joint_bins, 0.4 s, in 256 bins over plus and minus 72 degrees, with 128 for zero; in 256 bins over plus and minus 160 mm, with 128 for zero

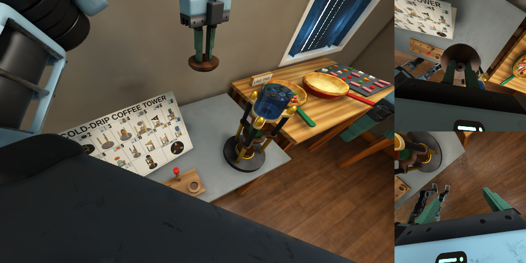R joints 125 54 -86 101 -79 103 -155, 484 -299 1102, 0 0 -100, 39 -92 0, 102. L joints 136 23 -91 71 109 -105 104, 549 150 1196, 0 0 -100, 80 -60 0, 23. Torso joints 449. Base. Head 20 52. Camera 160 27 1357, 58 21 -78, 34 -94 0

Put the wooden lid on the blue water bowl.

128 128 128 128 128 128 128 236 128 128 128 128 128 128 128 41 128 128 105 128 128 128
